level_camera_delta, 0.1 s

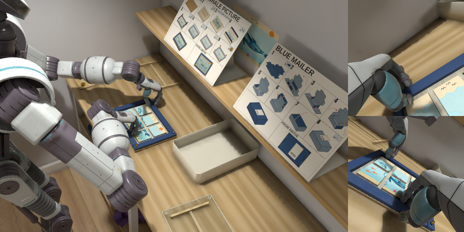R -159 1300 1261, 9 100 4, 88 -10 47, 20, tips 21 38 153, 34 78 155, 9 79 155. L -51 1298 1492, -4 100 -2, -88 -4 -47, 17, tips 21 -41 152, 34 -78 154, 9 -78 154. Base. Camera 1342, 4 68 73, 100 -5 0

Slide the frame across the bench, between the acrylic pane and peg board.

R476502491499500500484t500505499i500497499m500495498 L475502490499500501496t500499500i500503499m499501499 B500500500
